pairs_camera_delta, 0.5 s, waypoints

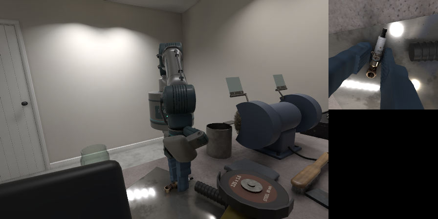R 51 217 444, 5 98 19, 45 15 -88, 22. Camera 314, -6 -98 -19

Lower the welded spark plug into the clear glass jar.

position x=-16 y=-4 z=+14 rotation rx=-1.1 ry=-13.8 rz=-2.9 grip=-22
